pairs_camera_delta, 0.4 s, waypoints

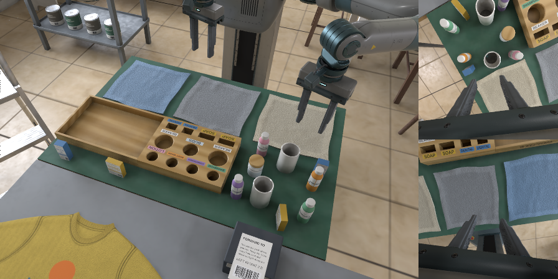R -22 -305 1094, -2 65 76, -79 -47 39, 56. L 282 -47 892, -2 65 76, -79 -47 39, 56. Camera 1579, 2 -65 -76

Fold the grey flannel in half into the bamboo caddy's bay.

R: position x=-11 y=+33 z=+18 rotation rx=-0.7 ry=+19.6 rz=+22.5 | L: position x=-66 y=-49 z=+82 rotation rx=-0.4 ry=+19.8 rz=+22.9
